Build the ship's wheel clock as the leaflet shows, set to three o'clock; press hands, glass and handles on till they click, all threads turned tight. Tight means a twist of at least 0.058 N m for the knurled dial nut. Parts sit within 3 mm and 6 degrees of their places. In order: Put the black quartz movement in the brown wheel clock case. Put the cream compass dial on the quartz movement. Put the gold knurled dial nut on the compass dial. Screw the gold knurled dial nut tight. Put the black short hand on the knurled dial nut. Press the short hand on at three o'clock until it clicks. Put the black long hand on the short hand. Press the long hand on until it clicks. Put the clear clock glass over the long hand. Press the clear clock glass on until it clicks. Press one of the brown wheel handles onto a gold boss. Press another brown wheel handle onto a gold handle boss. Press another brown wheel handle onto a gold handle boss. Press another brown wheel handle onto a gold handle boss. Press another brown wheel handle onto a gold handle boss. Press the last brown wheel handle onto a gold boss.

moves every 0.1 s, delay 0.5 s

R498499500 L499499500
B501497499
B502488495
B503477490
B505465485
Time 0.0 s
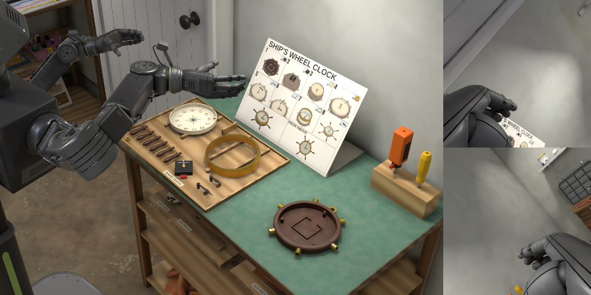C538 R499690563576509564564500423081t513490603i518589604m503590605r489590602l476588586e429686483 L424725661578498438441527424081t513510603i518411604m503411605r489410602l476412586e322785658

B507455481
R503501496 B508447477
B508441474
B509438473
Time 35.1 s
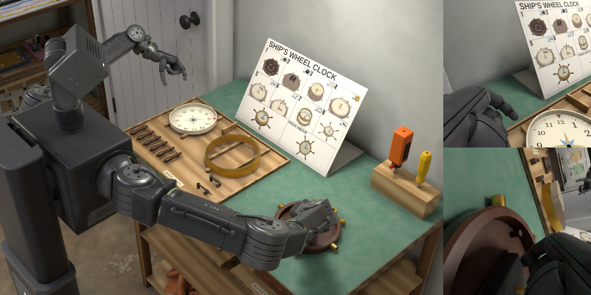C538 R553807548536588531434500575035t512506605i513570606m505537559r492534553l483533548e516734465 L454779694527579444410500457041t513497605i513424605m506463562r491467555l482467550e379749649

hold
hold
R500500500m500501499r499501499l500501499
hold
hold
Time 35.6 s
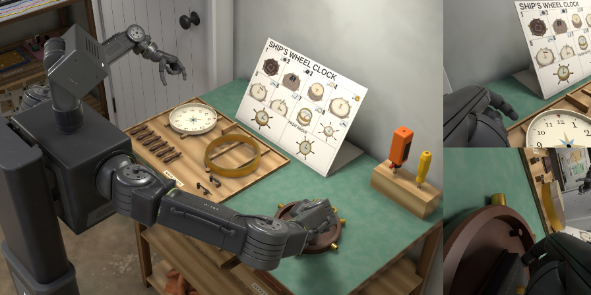C538 R554807548536588531434500575034t512506604i513570605m505537556r492533550l483533545e516734466 L454779694527579444410500457041t513497605i513424605m506463562r491467555l482467550e379749649

hold
R499499500m500500499r500501499l500501499
hold
hold
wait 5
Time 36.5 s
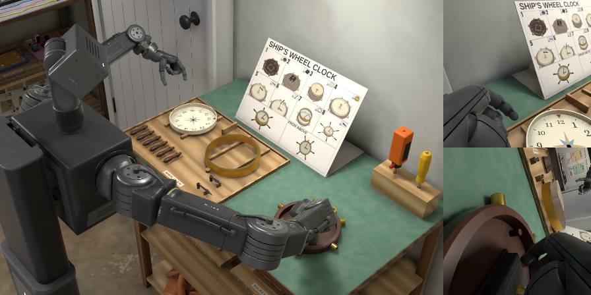C538 R554807549536588531434500575035t513506604i513570605m505538552r491535547l482535542e516734466 L454779694527579444410500457041t513497605i513424605m506463562r491467555l482467550e379749649

hold
Rt500507500i500494500
Rt500499500i500499500
Ri500501500
Rt500499500i500502500
Rt500498500i500502500
Rt500498500i500503500
Rt500494500i500506500m500499504r500499503l500499503
R499499499m500500505
Rt500497500m500500506r500498504l501498505
Rt500501500m500500505r500500505l500500503
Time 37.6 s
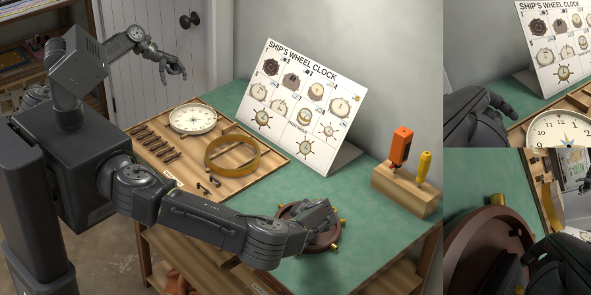C538 R554807549536588531434500575038t513504604i513572605m505538552r492535547l482535542e516734466 L454779694527579444410500457041t513497605i513424605m506463562r491467555l482467550e379749649

Ri500501500m500500504r500500504
Rm500500503l500500501
Rr500500502l500500501
hold
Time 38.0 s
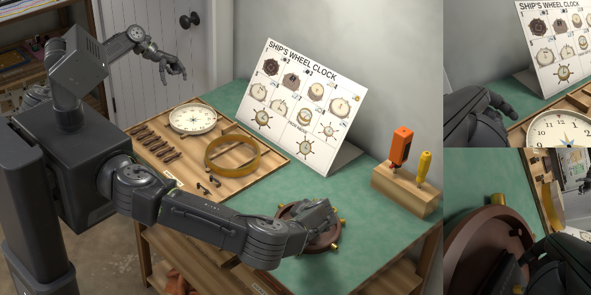C538 R554807549536588531434500575046t512499604i513578605m505537556r492534550l482534545e516734466 L454779694527579444410500457041t513497605i513424605m506463562r491467555l482467550e379749649

Rl500500501
hold
Rl501499501
R499496500l501499501 L500503499
R500490499 L503511499
R500477500500501500500t500501500 L507524499499500499500
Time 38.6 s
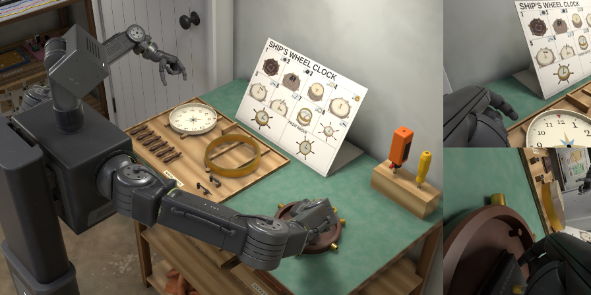C538 R554807549536588531434500575045t512500604i513579605m505537562r492534555l482534549e516734466 L454779694527579444410500457041t513497605i513424605m506463562r491467555l482467550e379749649

R498462502t500506501i500495501r500500499 L512539499498500499500
R493457509501504503500t500502500i500498500r500500499 L514544499498500499500
R486464518501509506500t500502500r500500499 L513541499498500499500
R479477528502514510500t500505500i500496500m500500499l500500499 L509529499
R474488536503518512500t500499500i500501500m500500501r500500501l500500501e507492512
R471493540504520513500t500504500i500496500m500499500r500501500l500500499
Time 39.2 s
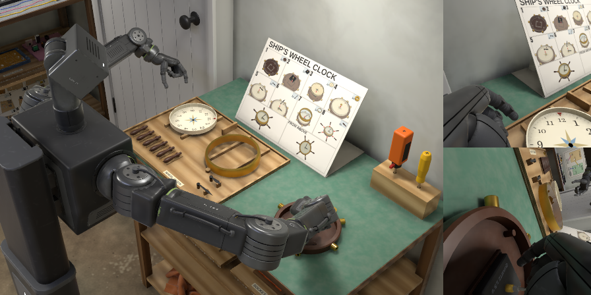C538 R554803549536588531434500575045t512500604i513579605m505537562r492534556l482533550e516733465 L455783695527578444410500457041t513497605i513424605m506463562r491467555l482467550e380750648

R470495542504521514500t500498500i500501500m500500501r500500501l500500501
R469496542504521514500 L499500499
R469497543503521514500
R469498543503521514500
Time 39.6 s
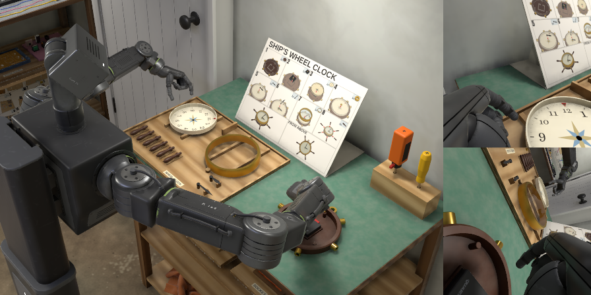C538 R550793554533590528442495581038t512505605i513574606m505537561r492534555l482533549e515730463 L459795695528576442410500457041t513497605i513424605m506463562r491467555l482467550e392751646

R469498542503521514500e511487536 L499499498
R468497542504521514500e509501531
R467497542504521514500
R468497542504521514500
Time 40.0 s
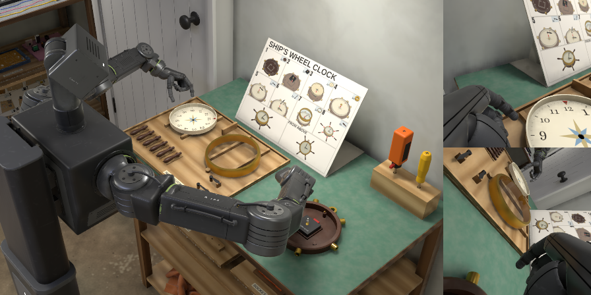C538 R540792567526593525463486592039t512504605i513575606m505537562r492534556l482533550e518727469 L460797695528577442410500457041t513497605i513424605m506463562r491467555l482467550e395750646

R470497542505522514500
R471497542505522514500
R471497542505523514500
R471497542504522514500
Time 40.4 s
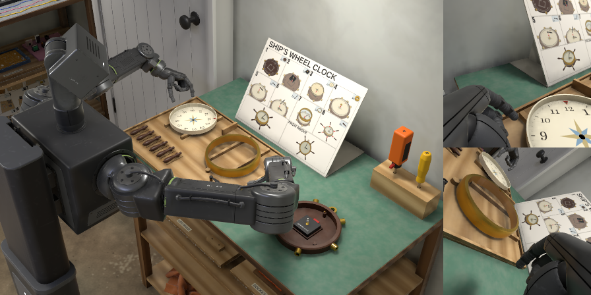C538 R531792580517596522487480597040t512504605i513575606m505537562r492534556l482533550e521723479 L460797695528577442410500457041t513497605i513424605m506463562r491467555l482467550e395750646

R471497542504522514500e498524543
R470498541504522514500e496522545
R470498541504522514500
R470499541504522514500
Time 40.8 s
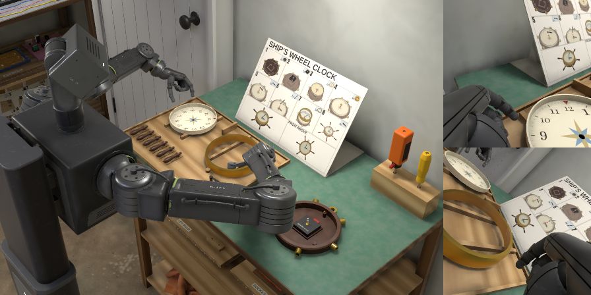C538 R521791594507597523512476596040t512504605i513575606m505537562r492534556l482533550e522731488 L460797695528577442410500457041t513497605i513424605m506463562r491467555l482467550e395750646

R470498541504521513500
R470498541503521513500
R469498540503521513500e482516550
R469499540503522514500e479514551
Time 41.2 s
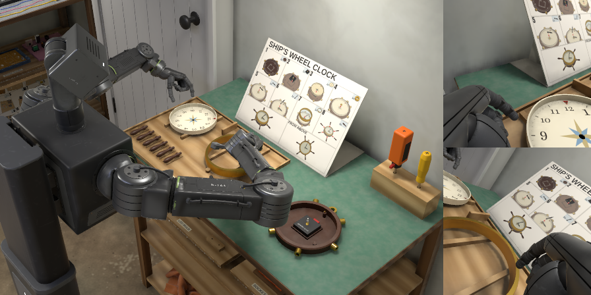C538 R511791607498597526538477590040t512504605i513575606m505537562r492534556l482533550e522739501 L460797695528577442410500457041t513497605i513424605m506463562r491467555l482467550e395750646

R469499540504522514500e476511551
R470498540504521514500e474508550
R470498540504521513500e471507549
R470502541503520512500e467508547
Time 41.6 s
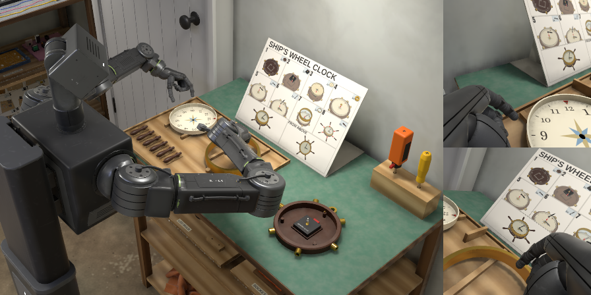C538 R502790620490595530561482577040t512504605i513575606m505537562r492534556l482533550e519746515 L460797695528577442410500457041t513497605i513424605m506463562r491467555l482467550e395751646

R470508542503517511500e462510547
R473514540502513508500
R478518535
R485518525
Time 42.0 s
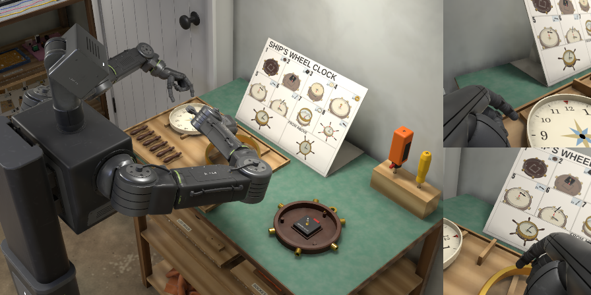C538 R492790634483592536579491561040t512504605i513575606m505537562r492534556l482533550e512749531 L460797695528577442410500457041t513497605i513424605m506463562r491467555l482467550e395750646

hold
hold
hold
hold
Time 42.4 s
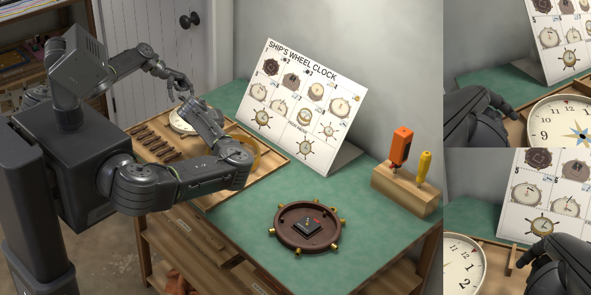C538 R483792647479589542589499545040t512504605i513575606m505537562r492534556l482533550e501752546 L460797695528577442410500457041t513497605i513424605m506463562r491467555l482467550e395750646

hold
hold
hold
hold
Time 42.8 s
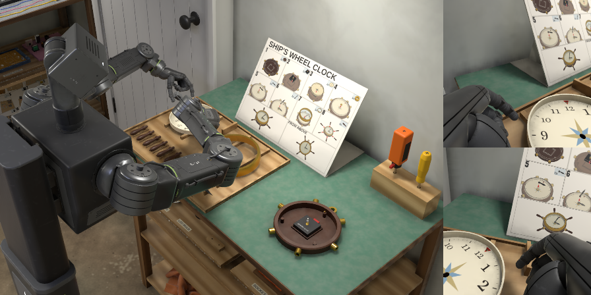C538 R480796652480588542590500544040t512504605i513575606m505537562r492534556l482533550e494754551 L460797695528577442410500457041t513497605i513424605m506463562r491467555l482467550e395750646

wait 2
R500504500 L499503496
R499509501 L500509494
R497515503 L501514493
R497516504 L501516492
R497514504 L501513491
R497509504 L501508491
R496505504 L501503491
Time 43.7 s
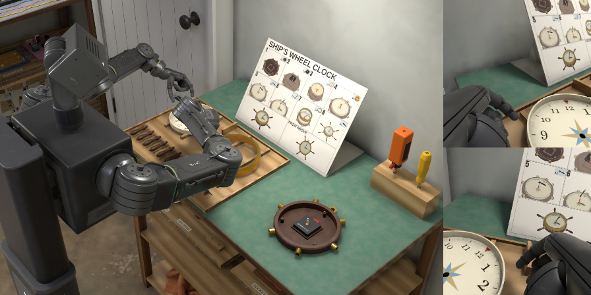C538 R480797652480588542590500544040t512504605i513575606m505537562r492534556l482533550e494754552 L460797695528577442410500457041t513497605i513424605m506463562r491467555l482467550e395750646

R497501504 L501501491
R498500503 L502500492
R499499502i500501500 L501499493
R499499501m500500499r500500499l500500499 Li499500500
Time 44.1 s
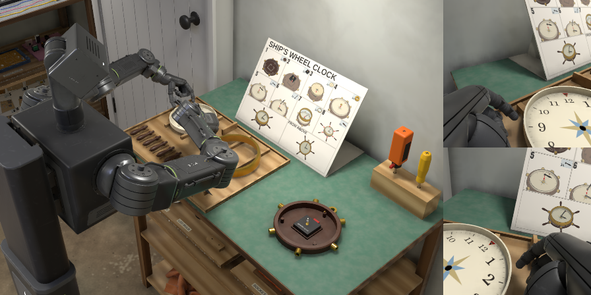C538 R479802654480588542590500544040t512504605i513575606m505537562r492534556l482533550e491756553 L460802694528577442410500457041t513497605i513424605m506463562r491467555l482467550e397751645

hold
hold
Rm500500499r500500499
Rl500500499
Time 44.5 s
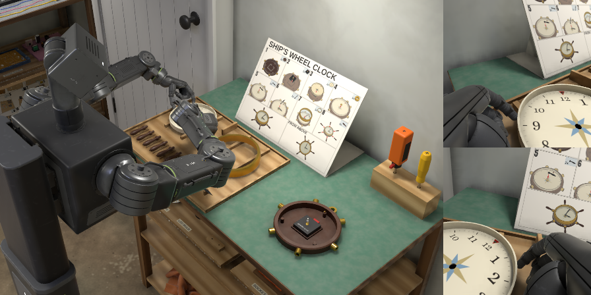C538 R478803655480588542590500544040t512503605i513575606m505537562r492534556l482533550e489757554 L461803692528577442410500457041t512497605i513424605m506463562r491467555l482467550e393755644

Lt503499500
R499498499 L501498496i501501501
R500493498 L501493495
R501486497e506491500 L502485494500499500500
R504473494501499500500 L503473491i501500500
R507463490500498500500 L505463486500498500500t502499500m500500499
R513460482500496500500 L510460478500497499500t501499500r500500499e469500504
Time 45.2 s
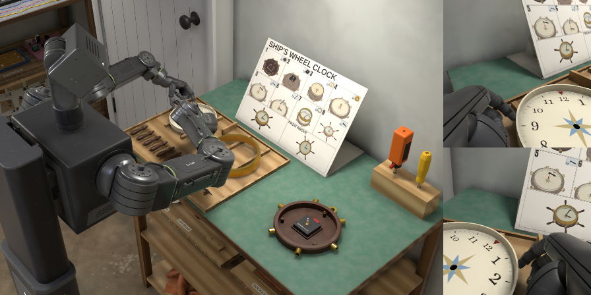C538 R478803656480588542590500544041t511503605i512576606m505537561r492534554l482533549e489757554 L461803692528577442410500457041t511497604i512424605m506463562r491467555l482467550e392756644

R519464474500495500500 L515464469500496499500l500500499
R527474464500494500500 L521474458500495499500i500501500m500500499
R534483456500494500500e539494456 L526484449499494500500
R538491450500493501500e540494448 L529491442499493500500
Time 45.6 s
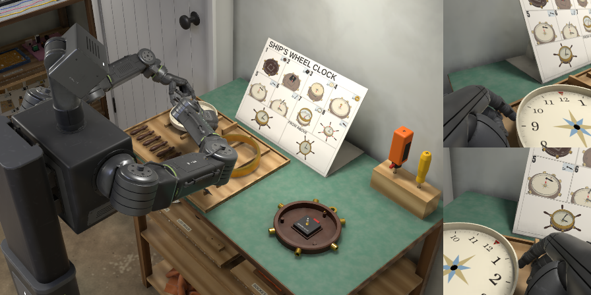C538 R479798655480588542590500544041t510503605i512576606m505537561r492534554l482533549e491755554 L461799691528577443410500456041t511497604i512424606m506463562r491467555l482467550e388757645

R540494447500492500500 L531494440499493499500
R540496446500492500500 L531496438499493499500
R541497446500492500500 L532496438499493499500
R541497446500492500500 L532497438499493499500
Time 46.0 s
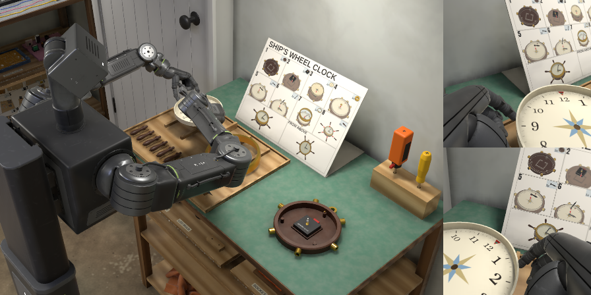C538 R485788647478588541588499548041t510503605i512577606m505537561r492534554l482533549e500751547 L466788682531577445412500452041t510497604i512424605m506463561r491467555l482467549e378757646

R541497446500492501500e520490439 L532497439500493499500
R541497446500492501500e516488440 L533497439500493499500
R540498446500492501500e512486441 L533497439500492499500
R540498446500492500500e508486443 L533498438500492499500
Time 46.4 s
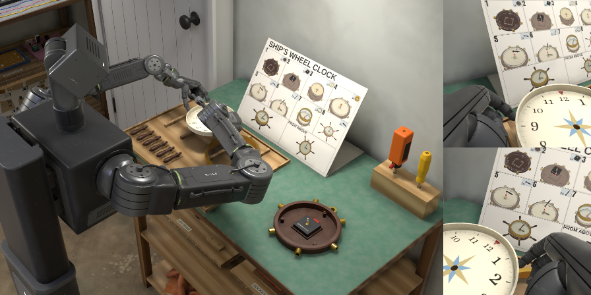C538 R498786631475588540584499555041t510503605i512577606m505537561r492534554l482533549e512749531 L476787664535577447417500445041t510497604i512424605m506463561r491467554l482467549e373760645

R540498447500492500500 L533498439500492500500
R540498447500492500500 L533499439500492500500
R540499447500492500500 L533499439500492500500
R540499447500492500500 L533500439500492500500
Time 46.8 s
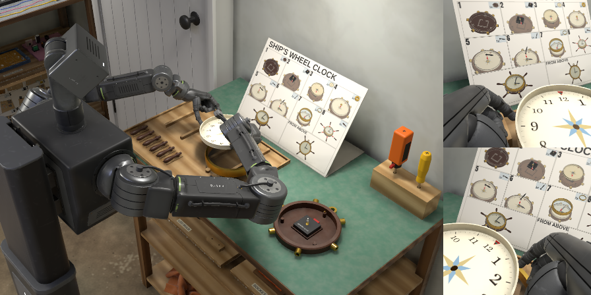C538 R511786615471588538579500561041t510503605i512577606m505537561r492534554l482533549e519747512 L486786646539577450421500439041t510497604i511423605m506463561r491467554l482467549e375763643

R540499447500492500500 L533500439500492499500
R540500448500492500500 L533500440500492499500e547515469
R539500448500492500500 L533501439500492500500
R539501448500492500500 L533501440500492500500
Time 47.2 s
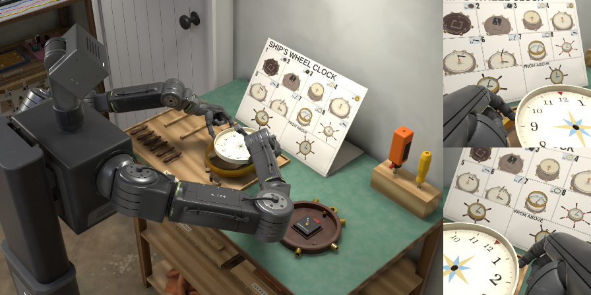C538 R524786599468588535574500568041t510503605i512577606m505537561r492534554l482533549e521743494 L497786627543577453427500432041t510497604i511423605m506463561r491467554l482467549e385768640

R539500448500492500500 L533501439500492500500e549500467
R539501449500492500500 L532502439500492500500e549496466
R539501449500492500500 L532502440501492500500e548494462
R538501449500492500500 L532502440501492500500e547494456
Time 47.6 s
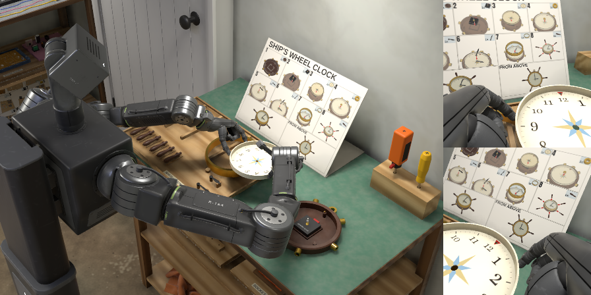C538 R537786582465588532568500574041t510503605i512577606m505537561r492534554l482533549e520739479 L507786609548576457432500426041t510497604i511423605m506463561r491467554l482467549e398774631

R538501449500492500500 L533502440501492500500e547485457
R537502450500493500500 L532503441500493500500e547475462
R535506453500493500500 L530506444500493500500e546466466
R529513459500494500500 L526513452500494500500e539467469
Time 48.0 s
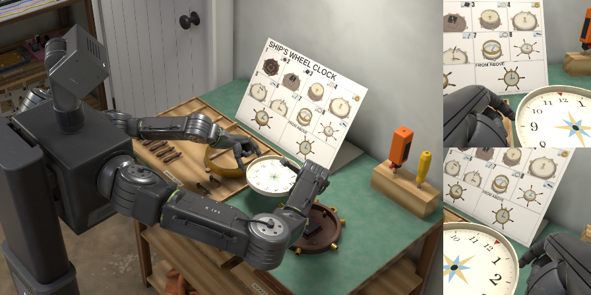C538 R550787566463588529561500579042t510503605i512577606m505537561r492534554l482533549e517738470 L518787590551576460439500421041t510497604i511423605m506463561r491467554l482467549e413776621

R524519467500494499500 L521519461501495500500e532472470
R516520476 L515520472501496500500e522480475
R510517484500497499500 L509516482e515487481
R504511491 L504510490e508493488
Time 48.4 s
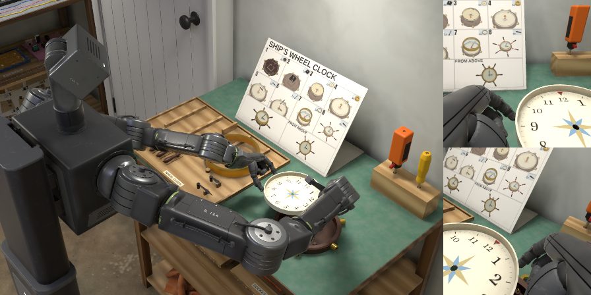C538 R562787551460588526555500584042t510503605i512577606m505537561r492534554l482533549e516738467 L529788572554577465445500416041t510497604i511423605m506463561r491467554l482467549e428772609

hold
R498502499
hold
hold
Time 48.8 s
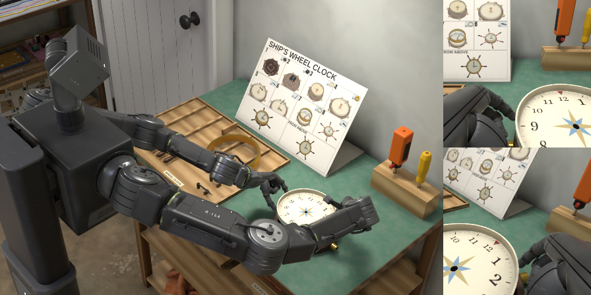C538 R570793540459588524550500587042t510503605i512577606m505537561r492534554l482533549e516741469 L536793559556577468450500413041t510497604i511423605m506463561r491467554l482467549e438763600

hold
R498503501 L499503501
R497507501500500501500 L499507502
R497511501 L499511502
